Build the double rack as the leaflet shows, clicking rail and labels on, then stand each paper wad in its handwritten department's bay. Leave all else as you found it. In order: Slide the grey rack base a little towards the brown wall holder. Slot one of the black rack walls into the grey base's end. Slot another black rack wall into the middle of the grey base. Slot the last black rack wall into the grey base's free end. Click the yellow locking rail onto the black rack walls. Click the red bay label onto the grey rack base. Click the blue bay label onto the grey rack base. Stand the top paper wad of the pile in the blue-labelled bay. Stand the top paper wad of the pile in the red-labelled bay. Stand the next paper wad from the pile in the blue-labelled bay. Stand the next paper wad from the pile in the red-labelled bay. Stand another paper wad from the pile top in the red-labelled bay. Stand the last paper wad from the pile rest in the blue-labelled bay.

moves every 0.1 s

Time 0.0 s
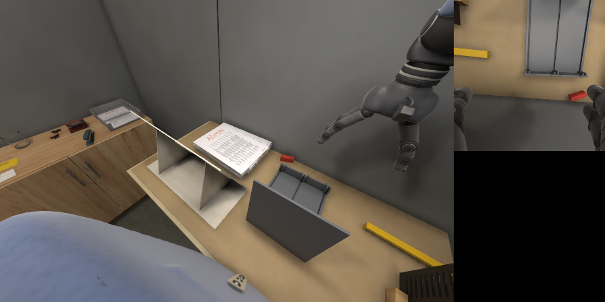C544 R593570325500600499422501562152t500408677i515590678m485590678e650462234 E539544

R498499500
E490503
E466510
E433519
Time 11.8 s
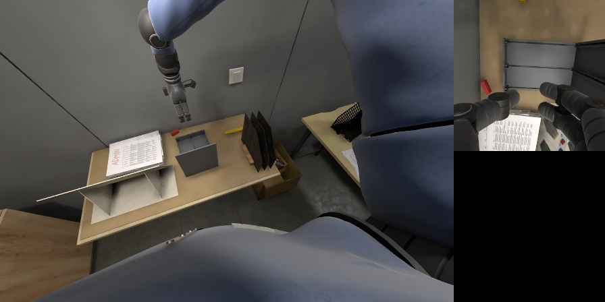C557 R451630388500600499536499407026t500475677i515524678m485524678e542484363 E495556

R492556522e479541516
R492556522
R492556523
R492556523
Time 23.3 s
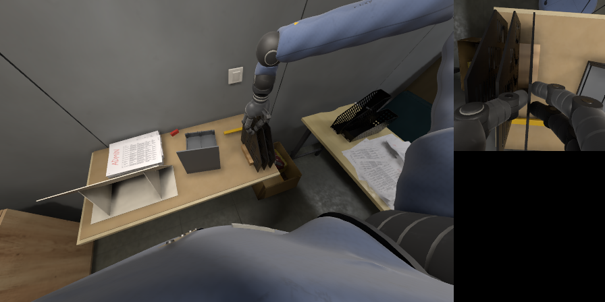C556 R536641377500600500406500466001t500488678i515511679m485511679e631513355 E495556

Rt500519490i500486493m500486493
Rt500530481i500476487m500476487
Rt500533479i500474486m500474486
Ri500474486m500474486
hold
R498498499500500500500t500532480
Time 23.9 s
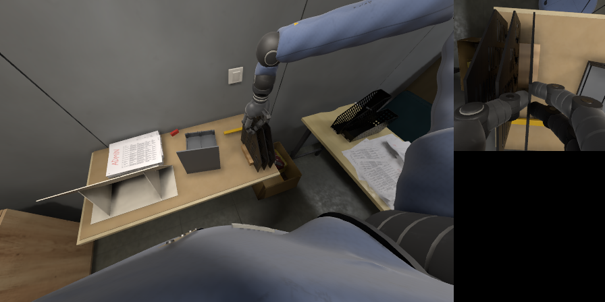C556 R536641377500600500406500466000t500490676i515509678m485509678e631513355 E495556

R498498499
hold
hold
R500485499499500503500
R501471499498500507500
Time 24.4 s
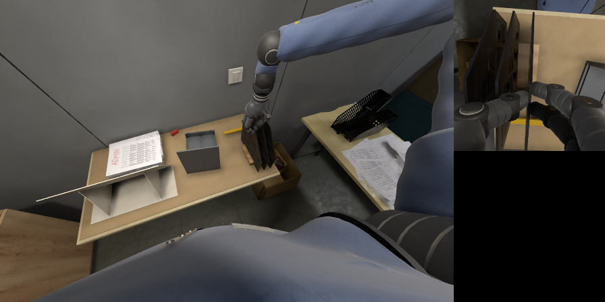C557 R536639377498600499406498466000t500490676i515510678m485509678e634513353 E495556

R498465498498499506500e519489483
R492465498499495503500
R479476499500486500500
R469489500501476499500
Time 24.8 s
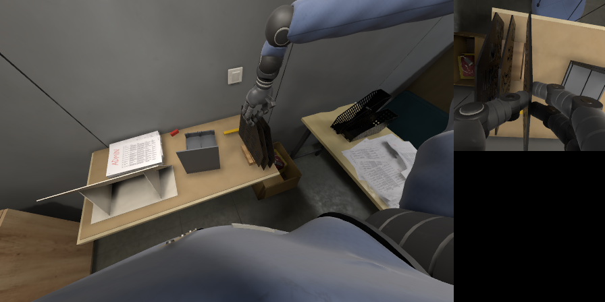C556 R531626378492600497410492456000t500490676i515510678m485510678e634507351 E495556

R465497501501472498500e467491518
R466498500501471498500e465490517
R467497498502470499500e465490515
R467496498502470499500e466490514
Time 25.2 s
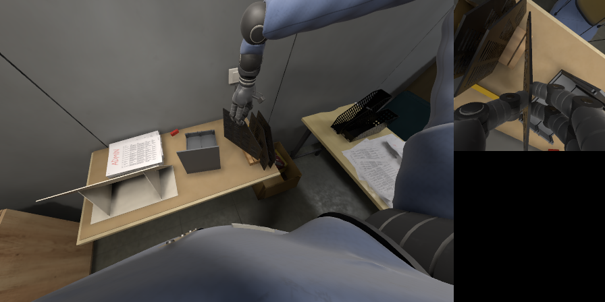C557 R517625377496600496438495422000t500490676i515510678m485510678e619501358 E495556

R466496498502470499500e463492514
R465497499502470499500e463493513
R465497500501470499500e463493511
R465497499501470499500e463494510
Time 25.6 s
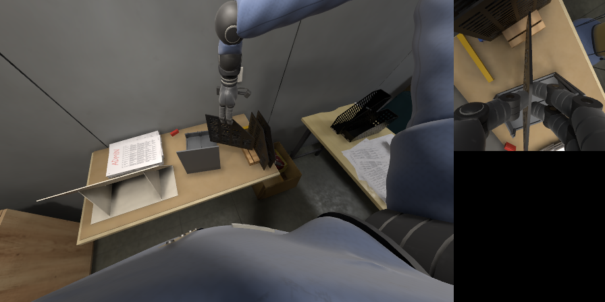C556 R502624378500600497480497402000t500490676i515510678m485510678e601497364 E495556

R466498499501470499500e463493508
R466497499500470499500e462492507
R466497499500470499500e461493506
R466497499500470499500e461493504
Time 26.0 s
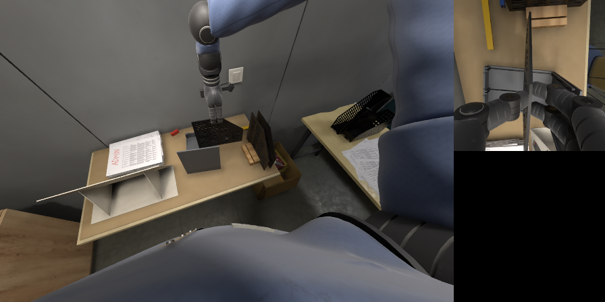C557 R488624378503600498526497404000t500490676i515510678m485510678e583493367 E495556

R465497499499469499500e459492502
R465497499499470499500e459493501
R466497499500470499500
R466497498500470499500
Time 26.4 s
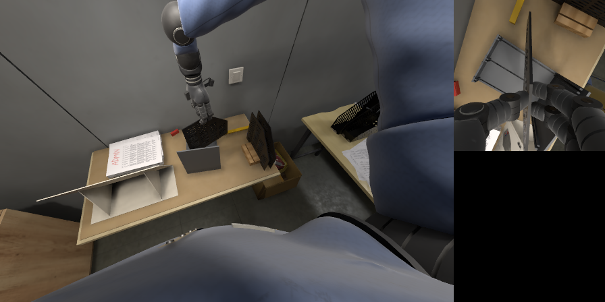C557 R473623379506600498567494426000t500490676i515510678m485510678e565489367 E495556

R466498496500471498500
R467501494500473499500
R473505489500481499500
R482508485500489500500
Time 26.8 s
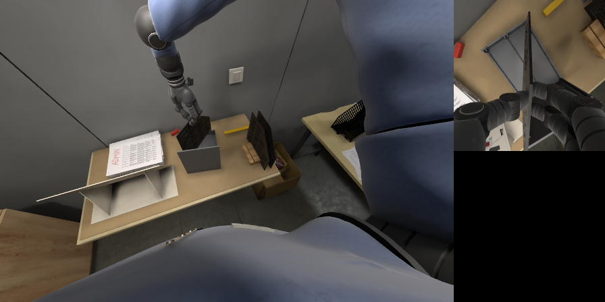C556 R460625376509600500590492457000t500490676i515510678m485510678e548487366 E495556

R491505489500495500500
hold
hold
Rt500531481i500473485m500473485
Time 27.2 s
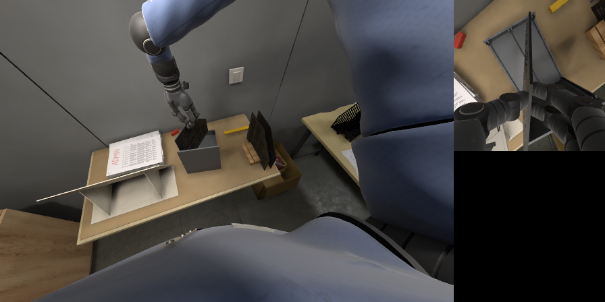C556 R458626374509600500592492461000t500490676i515510678m485510678e546487366 E495556

hold
R498500498
hold
hold
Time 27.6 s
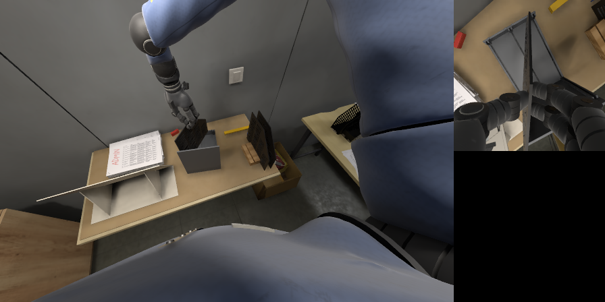C556 R458627374509600500592492461000t500490676i515510678m485509678e546488366 E495556

hold
R500501494
R501504490500499500500
R501503490
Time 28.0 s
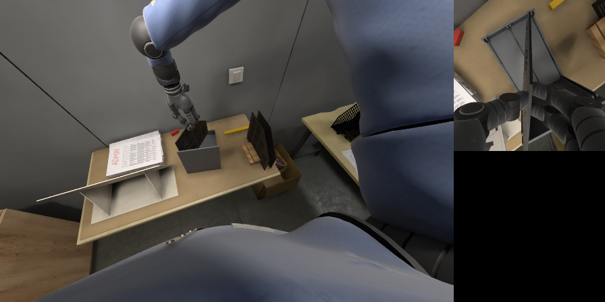C556 R459628372509600500592492462000t500490676i515510678m485509678e546488366 E495556

R500499494e501500500
R498499496499497500500e498498499
R495499498499494500500
R491499500500489500500
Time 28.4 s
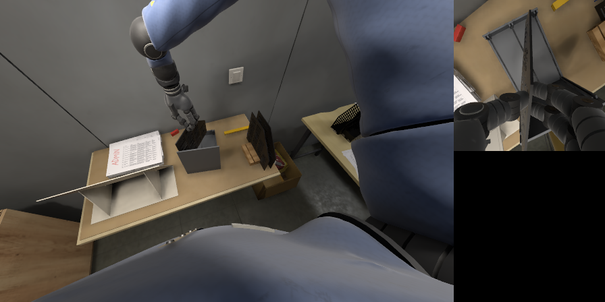C557 R458628371509600500594492468000t500490676i515510678m485509678e545487365 E495556

R487499501500485500500
R482499500499481500500
R478499500499478500500
R477500499498479500500
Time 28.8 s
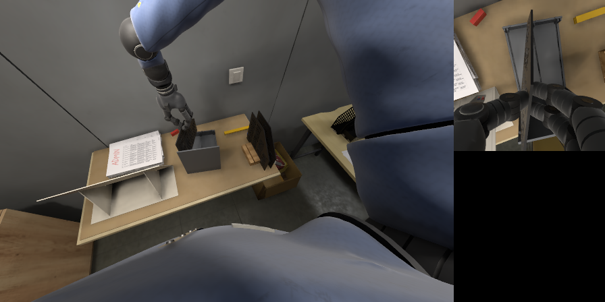C557 R450628373509600502600491496000t500490676i515510678m485509678e537486364 E495556

R479500499496481500500
R484501500494485500500
R489501501493491500500
R494502501494495500500
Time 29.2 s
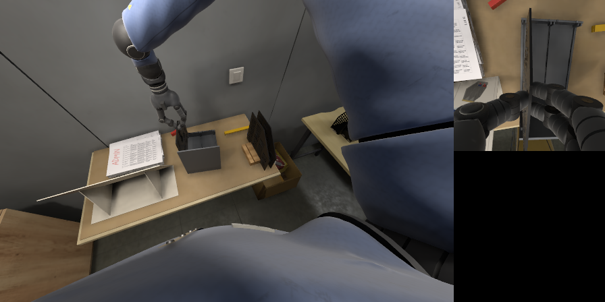C556 R444629373509599495598492515000t500490676i515509677m485509678e531487363 E495556

R498503500496498500500
R499504499
R499503498499500500500
R498502498499499500500
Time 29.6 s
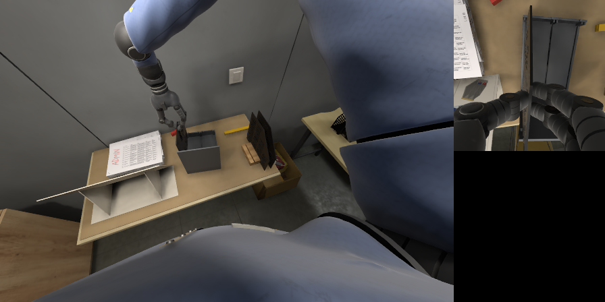C556 R444631373509599493598492517000t500490676i515509677m485509678e530489364 E495556

R497502498499498500500
R496501499499497500500
R496501500
R498503499500500500500
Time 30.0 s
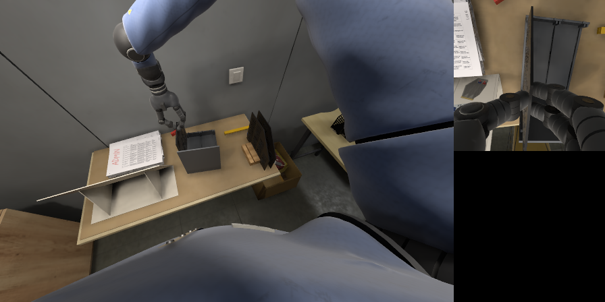C556 R443632374510599493598492519000t500490675i515510677m485509678e529489364 E495556

R501504497501501500500
R502505496502502501500
R501504496504502501500
hold
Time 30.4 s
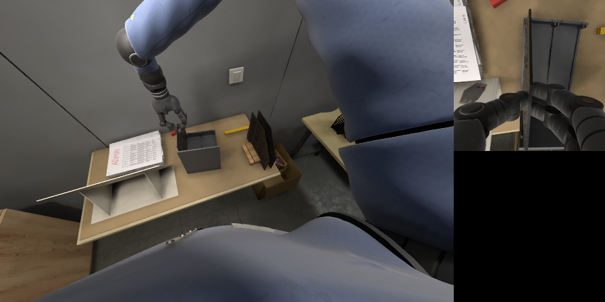C557 R444634373509600498598492517000t500490675i515510677m485510678e529490364 E495556

hold
R499499499
hold
hold
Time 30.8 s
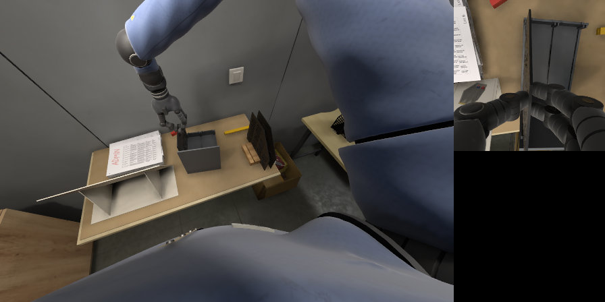C557 R444634373509600497598492517000t500490675i515510677m485510678e529490364 E495556

hold
R500498498
R501499499
R501499499
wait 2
R500491499501500500500
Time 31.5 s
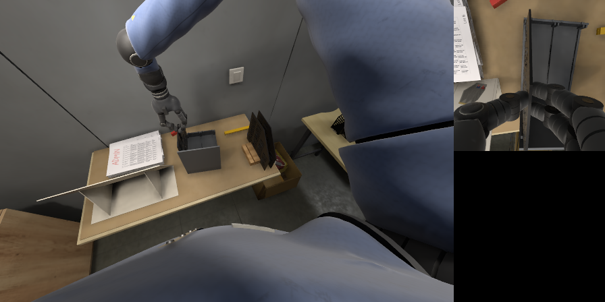C556 R444634373509600498598492517000t500490676i515509677m485509678e530490364 E495556

R500484500503501500500e500488494
R502483503503503500500t500531482i500473486m500472484
R505487506503506500500
R511492506502513500500
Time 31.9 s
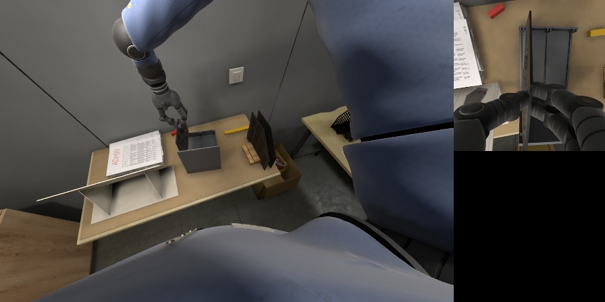C556 R446628375508600501599492509000t500490676i515510677m485509678e532485363 E495556

R518497502502520500500
R525499499501526500500
R527498496501528500500
R522498495501523499500
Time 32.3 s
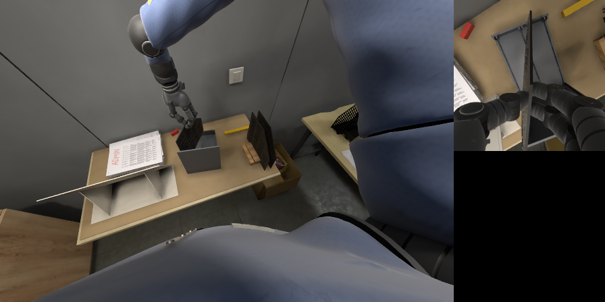C557 R457628375508600500595492471000t500490676i515510677m485509678e543488366 E495556

R513498495500515499500e512503503
R505499497500507499500
hold
hold
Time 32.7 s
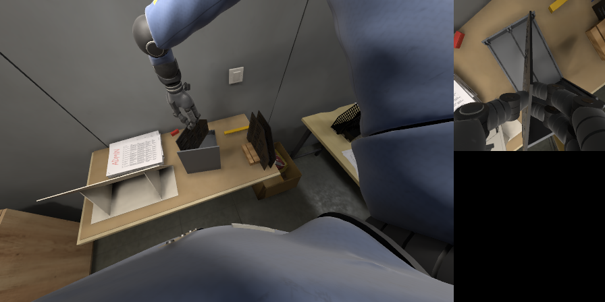C556 R459628374509600500592492462000t500490676i515510677m485509678e546488366 E495556

hold
R498499494500499500500
R497499489501499500500
R498499490501499500500
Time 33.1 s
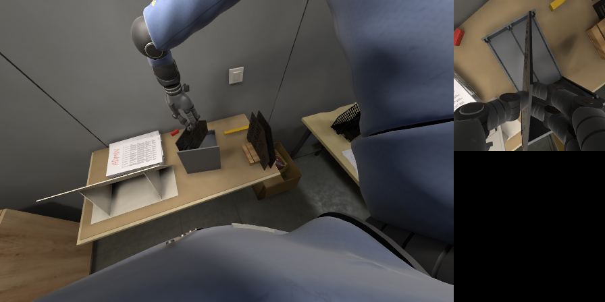C557 R458628372509600500592492463000t500490676i515510677m485509678e546488366 E495556

R499499493500499500500
R498499497500497500500
R496499499500494500500
R491499501500489500500
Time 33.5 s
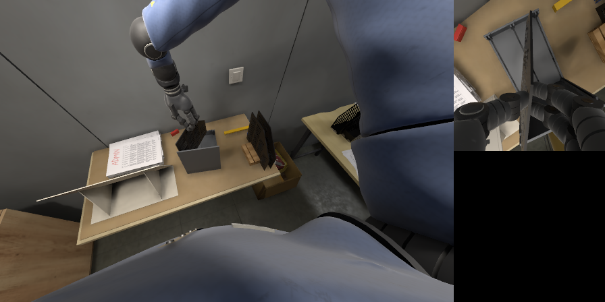C557 R458628371508600501595492469000t500490676i515510678m485509677e545488366 E495556

R487499501500485500500
R482499501499481500500
R478499501499478500500
R478499500498479500500e477498495
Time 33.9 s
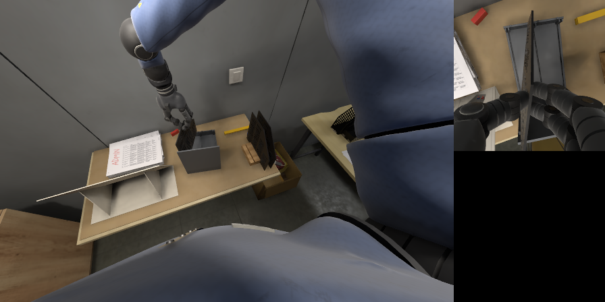C557 R450628373508600502600492498000t500490676i515510678m485509677e538486364 E495556

R479500500496481500500e479500496
R484500501494486500500
R489501501493491500500
R494502501495495500500
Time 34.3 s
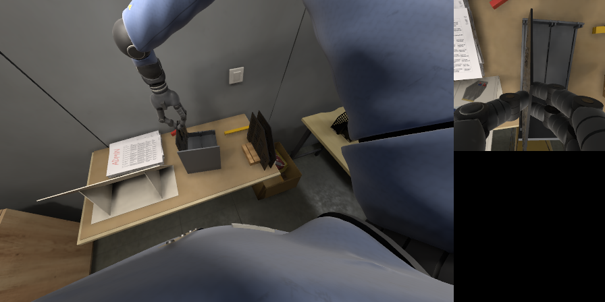C556 R444629374509599495598492517000t500490676i515510677m485509678e531487363 E495556

R498504500497498500500
R499503498498500500500
R499503498
R498502498499499500500
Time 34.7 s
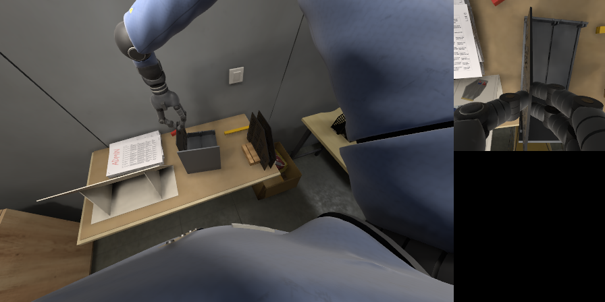C556 R444631374509599493598492518000t500490676i515510677m485509678e530489364 E495556

R498501498499498500500
R497500498499498500500
R497500498500498500500
R499501498
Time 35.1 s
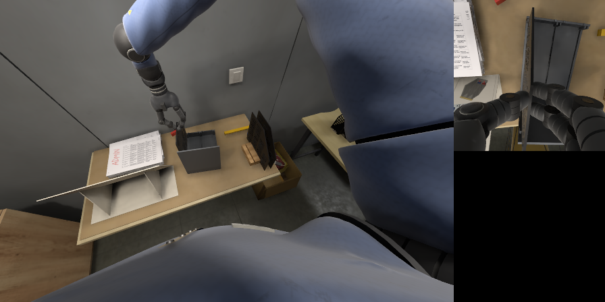C557 R443632374509599494597492521000t500490676i515510677m485509678e529489363 E495556

R500503497501501500500
R501505497502502501500
R501505497504502501500
R501502497
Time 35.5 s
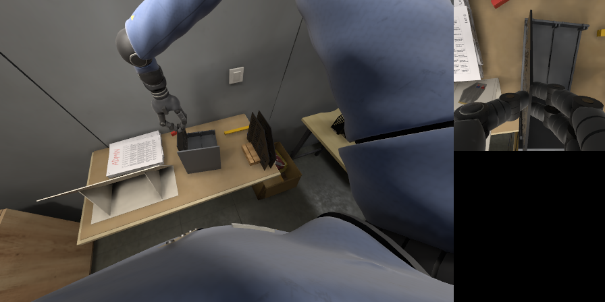C557 R444634373508600498598492518000t500490676i515510677m485509678e529490364 E495556

hold
hold
hold
R499507498501500500500
R500515497502500500500
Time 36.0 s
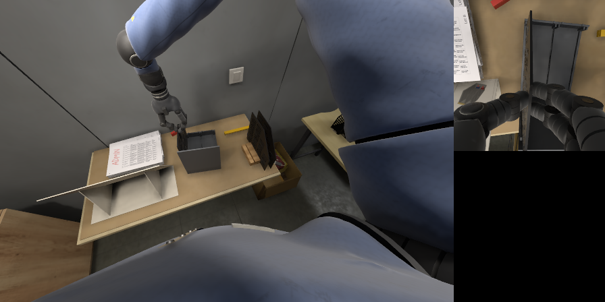C556 R444636373508600499598492518000t500490676i515510677m485509678e529491364 E495556

R500517498502500500500t500530483
R500514498502500500500
R500511498
R500508498t500523488i500479490m500478489
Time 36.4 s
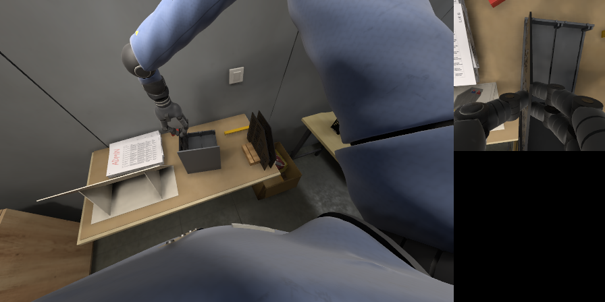C556 R444642373508600501598492518000t500490676i515510677m485509677e527495366 E495556

Rt500508497i500493497m500492497
Rt500499500i500501500m500501500
Rt500498500i500502500m500502500
Rt500497500i500503500m500503500
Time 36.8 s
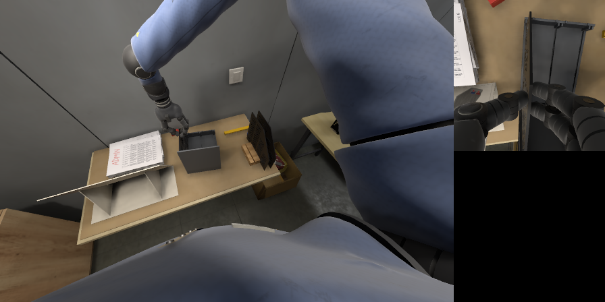C556 R444643373508600501598492518001t500487676i515511678m485511678e527495366 E495556

Rt500497500i500504500m500504500
Rt500494500i500506500m500506500
Rt500494500
Rt500496500
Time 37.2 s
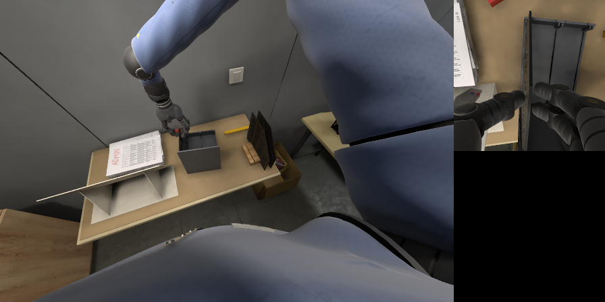C557 R444644372508600501598492518012t500482676i515516678m485516678e527495366 E495556

R499498498
Rm500501500
R499498499
hold
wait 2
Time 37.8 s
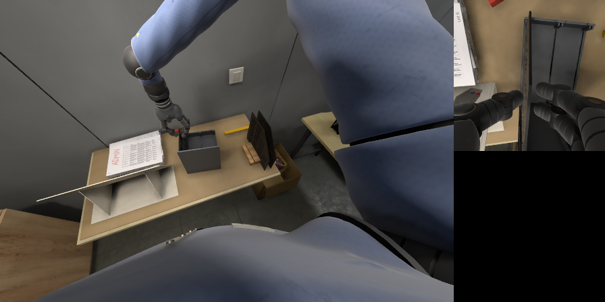C556 R444643372508600501598492518015t500480676i515518678m485518678e527495366 E495556

R499486498
R500475498501501500500
R507475499501507500500e513486497
R515481500500514501500e521492501
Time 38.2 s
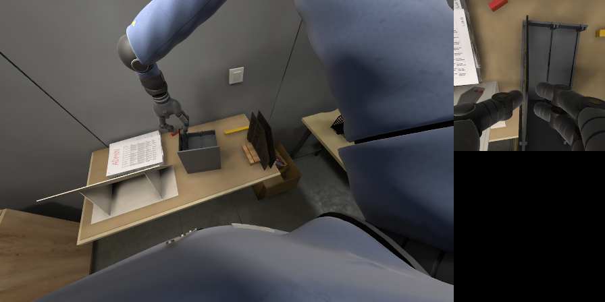C556 R445635372508600502599492514015t500480676i515518678m485518678e531490364 E495556

R525488502501521501500
R533496502501527501500
R536499502501529501500
R535499502501529500500
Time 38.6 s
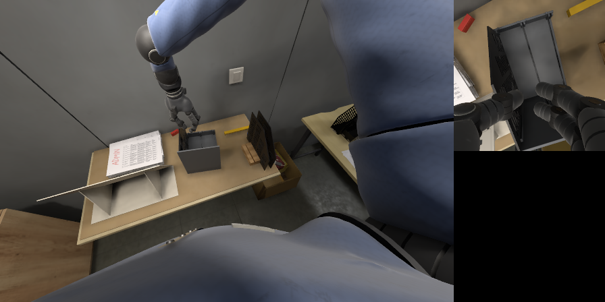C556 R459633374506600501597494476015t500480676i515518678m485518678e547491368 E495556

R534498501501530500500e537507505
R533498501501530500500e538506504
R533498501501530500500e539507503
R534499502502530501500e540508502
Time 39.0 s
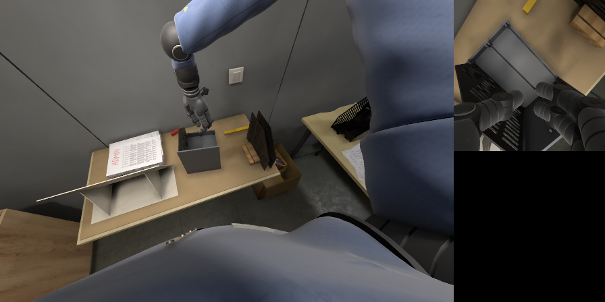C556 R474632375505600500575496434015t500480676i515518678m485518678e564493369 E495556

R535499502502529500500e540509501
R535498502501529500500e539508499
R534499502501530501500e539507497
R535498501501530500500
